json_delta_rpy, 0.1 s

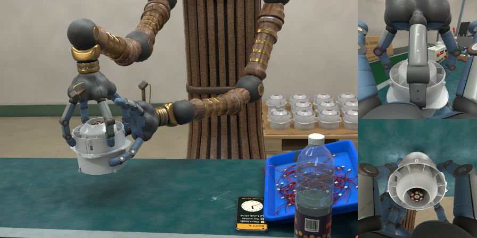R 913 -296 180, -1 2 -100, -74 -67 -1, 138, tips 0 -79 179, 78 0 179, 0 78 179, -79 0 179. L 908 -290 190, 67 -74 6, -56 -44 70, 195, tips 0 141 158, 141 0 160, 2 -108 178, -108 2 178. Camera 2053 138 636, -93 -16 -34, -15 99 -6

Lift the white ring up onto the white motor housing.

{"right": {"position": {"x": 0.1, "y": 0.0, "z": -2.1}, "grip": 0.63}}
